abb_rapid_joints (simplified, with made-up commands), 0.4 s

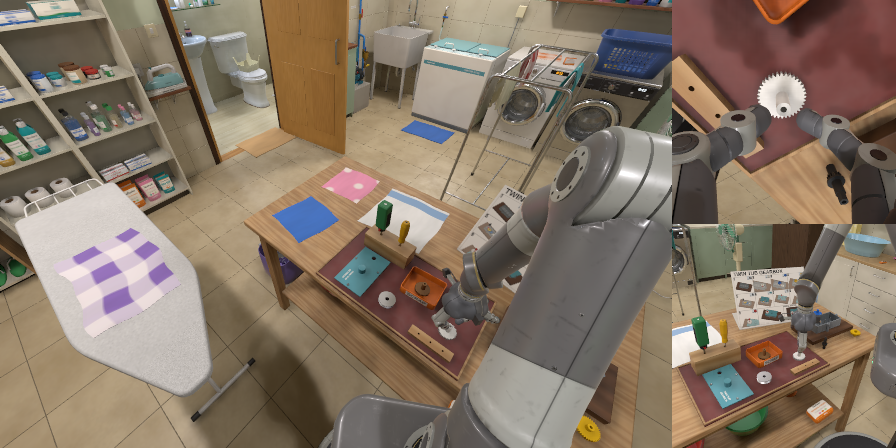R joints 21 30 5 132 -24 20 64, 443 -121 876, 3 -6 -100, 39 -92 6, 22, tips 0 -24 176, 30 125 157, 0 21 178, -30 121 160. Torso joints 809. Base. Camera 20 169 1680, 69 11 -71, 16 -99 0
MoveAbsJ [20.7,29.8,5.5,131.5,-23.7,20.0,63.7], v10, fine, tool0;
g_MoveTo 21.8;
Set_thumb [0.0,-23.6,175.6];
Set_index [30.3,124.5,156.8];
Set_middle [0.0,21.5,177.8];
Set_ring [-30.3,121.0,160.3];
Set_torso [809.4];
Set_base [0.0,0.0,0.0];

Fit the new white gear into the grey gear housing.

MoveAbsJ [19.4,33.1,3.8,130.8,-23.9,17.3,64.8], v60, fine, tool0;
g_MoveTo 21.6;
Set_thumb [0.0,-21.7,175.6];
Set_index [30.3,125.2,156.2];
Set_middle [0.0,20.1,177.7];
Set_ring [-30.3,124.3,157.0];
Set_base [0.1,0.0,0.0];
